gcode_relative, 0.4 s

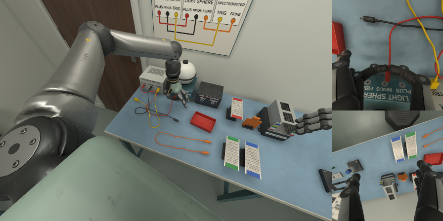R 495 -261 1169, 0 0 -100, 0 100 0, 126, tips 0 -75 145, 23 74 147, 0 74 147, -23 74 147. L 588 292 920, 2 -6 -100, -15 99 -6, 0, tips 0 11 129, 23 -86 141, 0 -6 131, -23 -86 141. Base. Head 33 51. Camera 119 41 1476, 52 34 -78, 55 -84 0

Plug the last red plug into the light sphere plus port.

T1 G91 G1 X-0.5 Y0.7 Z0.3
T2 G91 G1 X-27.3 Y31.8 Z-2.4 A-0.9 B2.9 C0.9 S0.0
T2 M100 (index) 0.0 4.4 2.2
T2 M100 (middle) 0.0 1.0 -0.5
T2 M100 (ring) 0.0 4.4 2.2
